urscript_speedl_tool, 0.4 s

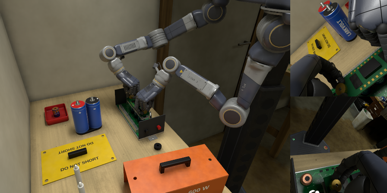R -56 514 867, -1 100 0, 95 1 -31, 16, tips 15 32 124, 24 62 124, 6 63 124, -10 40 61, -21 40 56. L 10 514 738, 1 100 0, 93 -1 37, 16, tips 16 -32 124, 22 -63 125, 5 -62 124, -10 -40 61, -21 -39 55. Base. Camera 611, 1 51 86, 100 -3 0

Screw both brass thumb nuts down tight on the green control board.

speedl(in_tool([0.000, 0.001, 0.000, 0.01, 0.00, 1.89]), a=5) # right
rq_move(250) # right
set_thumb([-0.005, -0.044, 0.021]) # right
set_index([0.003, 0.022, 0.009]) # right
set_middle([0.002, 0.022, 0.010]) # right
set_ring([0.000, 0.001, -0.007]) # right
set_little([-0.002, 0.001, -0.007]) # right
speedl(in_tool([0.000, 0.002, 0.000, 0.00, 0.00, 1.89]), a=5) # left
rq_move(248) # left
set_thumb([-0.008, 0.059, 0.031]) # left
set_index([0.005, -0.030, 0.012]) # left
set_middle([0.001, -0.030, 0.015]) # left
set_ring([0.000, -0.001, -0.007]) # left
set_little([-0.001, -0.003, -0.006]) # left
set_base([0.000, 0.000, 0.000])
